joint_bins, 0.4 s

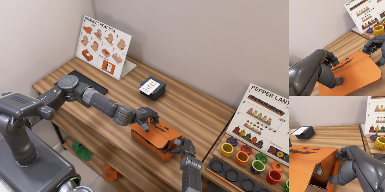R joints 99 69 -118 98 111 -16 33, 531 -275 882, 5 68 -73, 99 -12 -5, 60, tips 16 9 125, 21 84 125, 4 84 126, -13 84 122, -27 87 109. L joints 93 2 -88 92 43 -82 90, 507 -143 970, 15 -15 -98, -98 7 -16, 41, tips 15 -18 125, 21 -74 125, 4 -74 125, -12 -74 121, -28 -76 109. Torso joints 258. Base. Camera -78 -559 1958, 53 42 -74, 61 -79 -1

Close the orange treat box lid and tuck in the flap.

128 128 128 128 128 128 128 119 128 129 128 128 128 128 128 128 128 128 128 128 128 128 128 128 129 127 134 123 125 133 107 128 127 128 128 128 128 128 128 128 128 128 128 128 128 128 128 128 128 128
